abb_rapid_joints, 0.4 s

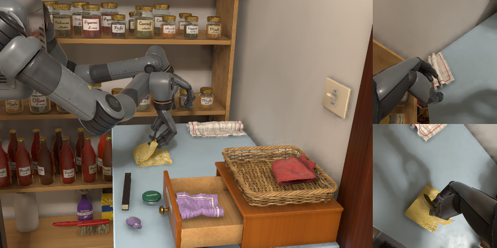R joints 48 2 -62 75 41 -92 67, 460 137 61, -57 -5 -82, 82 7 -57, 0, tips 16 39 125, 24 52 125, 6 50 126, -13 48 121. L joints 8 37 -10 105 23 -71 28, 586 343 126, 0 -1 -100, -99 -12 0, 40, tips 16 -19 123, 26 -75 125, 6 -76 125, -15 -76 121. Torso joints 689. Base. Camera 342 -1144 630, 17 92 -36, 99 -16 4
T_ROB_R: MoveAbsJ [48.2,2.0,-62.0,75.0,41.1,-91.5,66.6], vmax, fine, tool0;
T_ROB_R: g_MoveTo 0.0;
T_ROB_R: Set_thumb [16.1,39.0,124.6];
T_ROB_R: Set_index [23.9,51.8,125.3];
T_ROB_R: Set_middle [5.6,50.4,126.1];
T_ROB_R: Set_ring [-12.6,47.8,121.3];
T_ROB_L: MoveAbsJ [8.4,37.0,-10.2,105.2,22.6,-70.6,28.1], vmax, fine, tool0;
T_ROB_L: g_MoveTo 40.4;
T_ROB_L: Set_thumb [16.3,-18.5,123.2];
T_ROB_L: Set_index [26.1,-75.3,124.8];
T_ROB_L: Set_middle [5.6,-75.5,124.7];
T_ROB_L: Set_ring [-15.2,-75.9,120.9];
Set_torso [689.2];
Set_base [0.0,0.0,0.0];

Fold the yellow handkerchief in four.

T_ROB_R: MoveAbsJ [55.0,-3.6,-61.7,56.0,51.6,-87.0,59.3], vmax, fine, tool0;
T_ROB_R: Set_thumb [18.1,53.8,120.1];
T_ROB_R: Set_index [22.9,41.7,121.3];
T_ROB_R: Set_middle [5.6,44.3,123.0];
T_ROB_R: Set_ring [-12.2,48.3,120.5];
T_ROB_L: g_MoveTo 40.6;
T_ROB_L: Set_thumb [16.5,-18.9,123.3];
T_ROB_L: Set_index [26.0,-75.1,124.8];
T_ROB_L: Set_middle [5.6,-75.2,124.6];
T_ROB_L: Set_ring [-15.0,-75.4,120.9];
